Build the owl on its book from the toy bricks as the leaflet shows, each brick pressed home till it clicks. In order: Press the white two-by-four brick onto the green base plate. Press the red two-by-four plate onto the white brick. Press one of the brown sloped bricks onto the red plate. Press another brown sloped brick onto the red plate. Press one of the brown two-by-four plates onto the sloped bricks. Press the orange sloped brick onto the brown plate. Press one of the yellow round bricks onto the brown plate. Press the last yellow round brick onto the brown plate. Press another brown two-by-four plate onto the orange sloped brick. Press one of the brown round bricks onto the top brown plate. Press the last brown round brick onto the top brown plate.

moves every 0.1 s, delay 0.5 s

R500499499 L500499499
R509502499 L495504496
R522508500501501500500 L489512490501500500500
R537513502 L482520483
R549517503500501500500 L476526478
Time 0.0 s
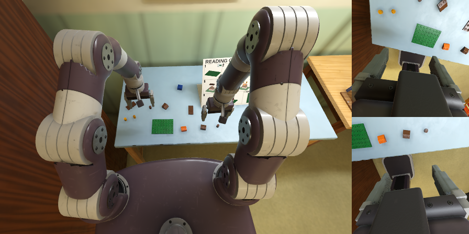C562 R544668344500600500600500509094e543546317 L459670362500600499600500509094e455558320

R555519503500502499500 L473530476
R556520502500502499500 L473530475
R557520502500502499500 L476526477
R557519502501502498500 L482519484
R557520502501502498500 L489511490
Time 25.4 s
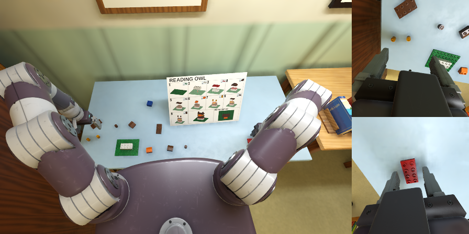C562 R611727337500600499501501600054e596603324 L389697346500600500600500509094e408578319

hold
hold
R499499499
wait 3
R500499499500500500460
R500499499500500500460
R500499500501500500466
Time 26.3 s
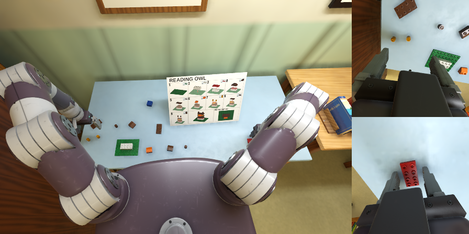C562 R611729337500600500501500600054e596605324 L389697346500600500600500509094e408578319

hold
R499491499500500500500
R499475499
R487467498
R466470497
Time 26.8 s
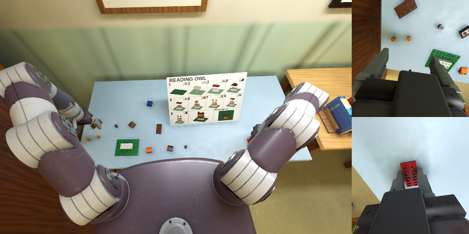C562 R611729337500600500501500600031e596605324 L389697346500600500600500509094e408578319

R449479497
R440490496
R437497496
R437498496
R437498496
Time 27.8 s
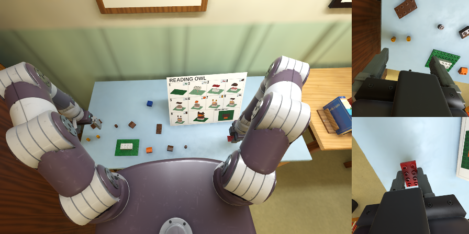C562 R571715336501600500501500600031e569588335 L389697346500600500600500509094e408578318

R437498496
R437498496
R437499496
R438500497
R438499497
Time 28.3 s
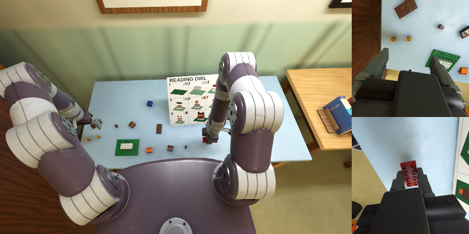C562 R537714335501600500501500600031e535588339 L389697346500600500600500509094e408578318

R438499497
R438499497
R438499497
R437498497
R437498496
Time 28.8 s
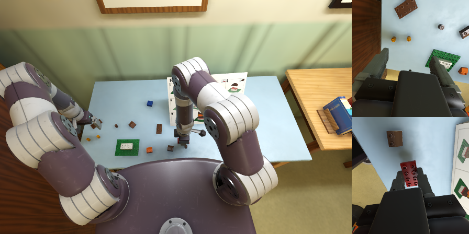C562 R503714334501600500501500600031e505587329 L389697346500600500600500509094e409578319

R436499496
R436499496
R437500496
R437502496500499502500
R446506496
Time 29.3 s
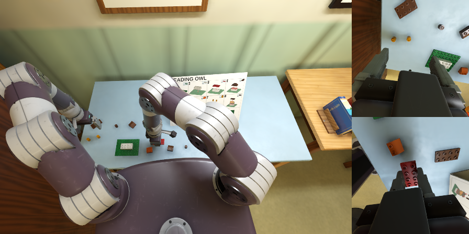C562 R469713334501600500501500600031e486590318 L390697346500600500600500509094e409578319

R462512497
R479513498
R492509499
R499505500
R501502499
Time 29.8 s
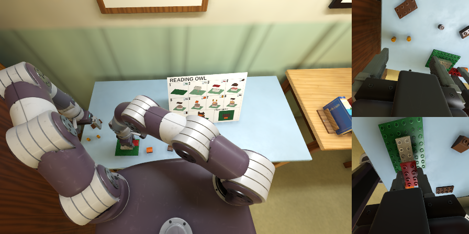C562 R437715333501600500500500600031e475604309 L390697346500600500600500509094e409578319

hold
hold
hold
hold
hold
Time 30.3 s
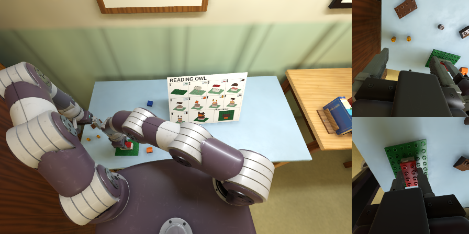C562 R431719333500600500500500600031e474613308 L390697346500600500600500509094e409578319

R502499499
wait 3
R503500499
R503501499
R502502499
R502503499
R501504499
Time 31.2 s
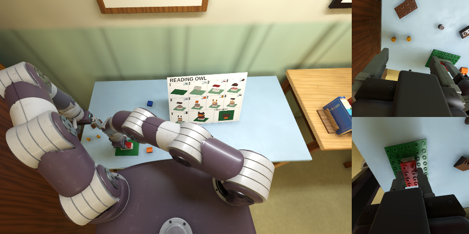C562 R431719333500600500500500600031e474612308 L390697346500600500600500509094e409578319

R501503499
R501501499
hold
hold
R501504499
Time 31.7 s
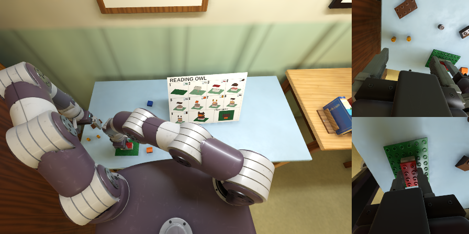C562 R432721332500600500500500600031e474614308 L390697346500600500600500509094e409578319

R501507499
R501509499
R502511499
R502511499
R502508499
R502504499
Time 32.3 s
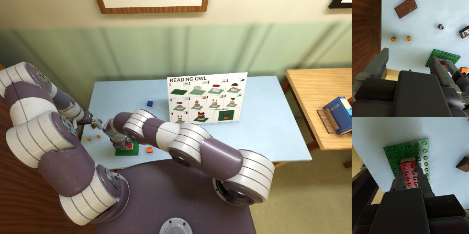C561 R431722333500600500500500600031e473615308 L389697346500600500600500509094e408578319

R502501499
R502500499
hold
hold
R502500499500500500518 L501498499500500500460
L501499499
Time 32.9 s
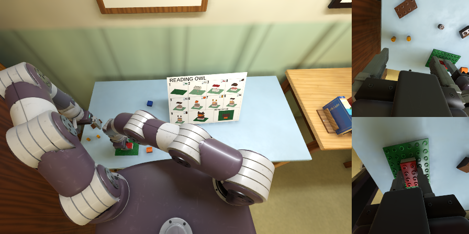C562 R432722333500600500500500600031e474615308 L390697346500600500600500509094e409578319

hold
hold
R501490499
R503476500
R516468503 L509500498
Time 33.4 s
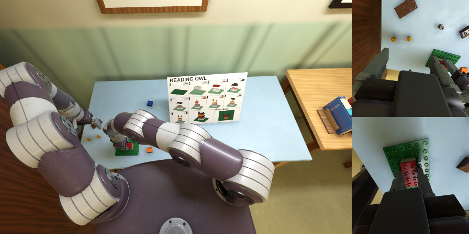C562 R432723332500600500500500600049e474615308 L390697346501600500600499509065e409578319

R536468506 L525502496500502501500
R551472509 L542504494500504501500
R557478511 L555506493500504500500
R559482511 L562507492501505500500
R559483511 L563508491501505499500
